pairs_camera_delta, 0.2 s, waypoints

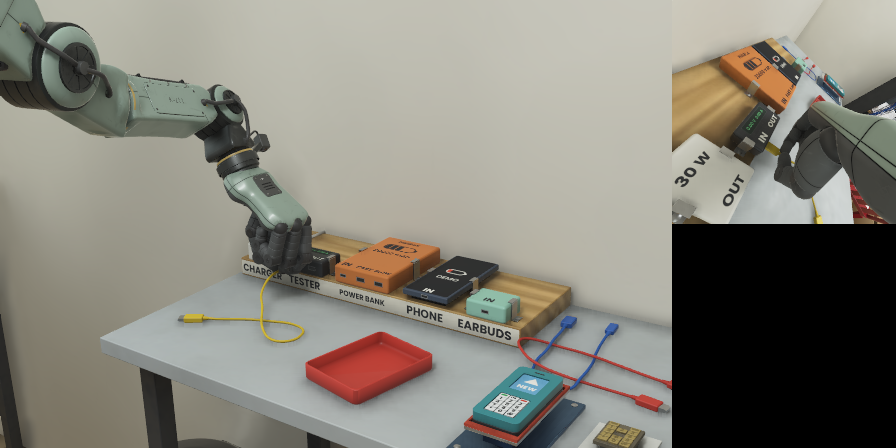R -88 76 1356, -6 95 32, 79 24 -57, 0, tips 22 47 129, 25 62 131, 8 53 76, -14 51 68. Base. Camera 543, -3 -95 -32

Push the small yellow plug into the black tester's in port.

position x=+7 y=-6 z=+9 rotation rx=+0.4 ry=+0.0 rz=-0.6 thumb thumb_x=+3 thumb_y=+19 thumb_z=-11 index index_x=+4 index_y=-18 index_z=-13 middle middle_x=+0 middle_y=+0 middle_z=+0 ring ring_x=+0 ring_y=+0 ring_z=+0 | base forward=+0 left=+0 turn_left=+0.1
